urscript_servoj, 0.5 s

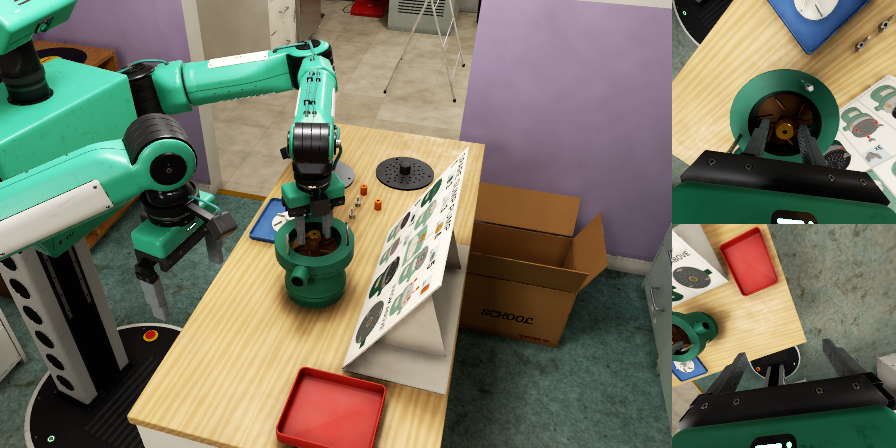R joints 120 40 -96 92 -67 102 -127, 586 -218 319, 0 0 -100, 0 -100 0, 110. L joints 100 33 -92 97 99 -93 -157, 593 124 153, -1 0 -100, 66 75 0, 42. Torso joints 605. Base. Camera 1014 -631 873, -34 70 -63, 90 45 1
servoj([2.0894, 0.7033, -1.6713, 1.6017, -1.1708, 1.7846, -2.2185]) # right
rq_move(0) # right
servoj([1.7465, 0.5703, -1.6044, 1.6956, 1.7252, -1.6171, -2.7328]) # left
rq_move(157) # left
set_torso([0.605])
set_base([0.000, 0.000, 0.0000])

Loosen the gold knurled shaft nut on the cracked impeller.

servoj([2.0900, 0.7042, -1.6711, 1.6029, -1.1705, 1.7847, -2.2180]) # right
servoj([1.7476, 0.5714, -1.6044, 1.6994, 1.7226, -1.6180, -2.7300]) # left
rq_move(255) # left
set_base([0.000, 0.000, -0.0002])
